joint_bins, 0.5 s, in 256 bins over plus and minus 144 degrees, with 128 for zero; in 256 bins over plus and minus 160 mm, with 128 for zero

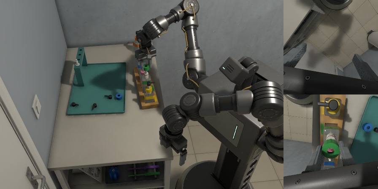R joints 37 140 -29 131 -75 40 -152, 173 -552 208, 0 0 -100, 99 -17 0, 37. L joints 158 -5 -137 94 -27 64 -162, 458 24 291, 0 0 -100, 0 100 0, 110. Torso joints 635. Base. Camera 914 521 1289, -39 -59 -71, -82 58 -4

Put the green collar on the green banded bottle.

130 124 124 131 129 122 137 78 128 128 128 128 128 128 128 255 128 128 128 128
